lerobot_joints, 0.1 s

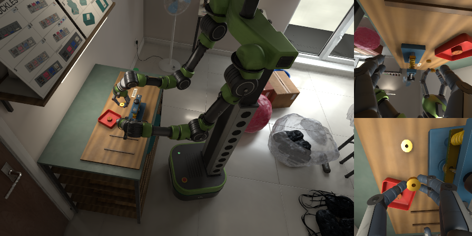R joints -15 18 94 -21 -77 -150, 619 -112 980, 0 0 -100, -96 29 0, 21, tips 0 -20 145, 12 17 147, -12 19 147. L joints 0 14 91 -132 73 -1, 570 52 996, -21 -68 -70, 96 -29 0, 116, tips 0 67 145, 12 -66 146, -12 -66 147. Torso joints 714. Base. Camera 558 919 2082, -19 -62 -76, -98 17 11
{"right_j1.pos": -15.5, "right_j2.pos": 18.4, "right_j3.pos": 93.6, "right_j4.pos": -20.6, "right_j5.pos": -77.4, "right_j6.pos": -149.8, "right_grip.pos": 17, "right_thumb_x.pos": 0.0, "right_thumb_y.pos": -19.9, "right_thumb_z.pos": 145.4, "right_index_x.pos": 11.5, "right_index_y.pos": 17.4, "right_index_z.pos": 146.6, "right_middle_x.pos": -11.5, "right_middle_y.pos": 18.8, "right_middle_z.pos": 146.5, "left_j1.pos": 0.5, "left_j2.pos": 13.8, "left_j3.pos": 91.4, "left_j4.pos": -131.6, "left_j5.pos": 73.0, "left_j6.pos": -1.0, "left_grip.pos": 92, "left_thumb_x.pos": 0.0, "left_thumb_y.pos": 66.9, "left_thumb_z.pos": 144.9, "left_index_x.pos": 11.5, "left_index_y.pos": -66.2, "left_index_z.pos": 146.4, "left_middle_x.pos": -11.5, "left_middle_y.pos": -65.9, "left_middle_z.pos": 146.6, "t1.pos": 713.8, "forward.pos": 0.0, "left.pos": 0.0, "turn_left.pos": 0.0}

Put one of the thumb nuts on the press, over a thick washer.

{"right_j1.pos": -20.0, "right_j2.pos": 18.1, "right_j3.pos": 103.2, "right_j4.pos": -22.6, "right_j5.pos": -87.8, "right_j6.pos": -149.4, "right_grip.pos": 4, "right_thumb_x.pos": 0.0, "right_thumb_y.pos": -9.4, "right_thumb_z.pos": 141.9, "right_index_x.pos": 11.5, "right_index_y.pos": 8.9, "right_index_z.pos": 144.1, "right_middle_x.pos": -11.5, "right_middle_y.pos": 9.3, "right_middle_z.pos": 143.5, "left_j1.pos": 0.3, "left_j2.pos": 13.8, "left_j3.pos": 91.3, "left_j4.pos": -131.6, "left_j5.pos": 72.7, "left_j6.pos": -1.1, "left_grip.pos": 92, "left_thumb_x.pos": 0.0, "left_thumb_y.pos": 66.9, "left_thumb_z.pos": 145.0, "left_index_x.pos": 11.5, "left_index_y.pos": -66.3, "left_index_z.pos": 146.4, "left_middle_x.pos": -11.5, "left_middle_y.pos": -65.9, "left_middle_z.pos": 146.7, "t1.pos": 713.8, "forward.pos": -0.1, "left.pos": -0.1, "turn_left.pos": 0.0}
